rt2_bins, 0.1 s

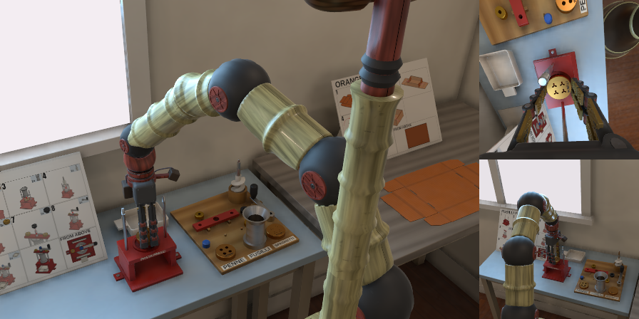R 692 21 124, -1 0 -100, -93 38 1, 55. Camera -304 641 1118, 61 -57 -55, -67 -74 3

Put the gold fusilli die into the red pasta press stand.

0 128 128 127 128 128 128 168
